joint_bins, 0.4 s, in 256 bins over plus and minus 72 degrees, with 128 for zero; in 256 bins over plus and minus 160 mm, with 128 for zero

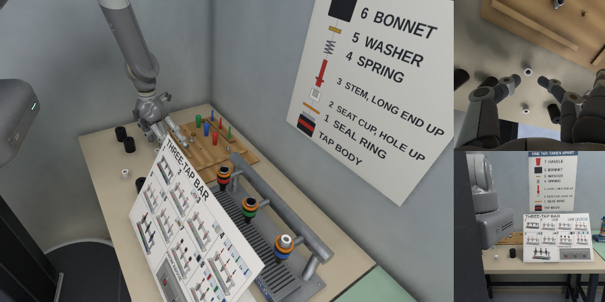R joints -31 45 3 119 -25 19 97, 444 233 75, 4 -5 -100, 64 -77 6, 34, tips 0 -30 176, 30 125 157, 0 27 178, -30 122 159. Torso joints 886. Camera 473 -584 703, 22 73 -65, 97 -24 6

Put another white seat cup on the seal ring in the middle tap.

127 136 127 125 129 123 129 56 128 128 128 128 128 128 128 128 128 128 128 128 128
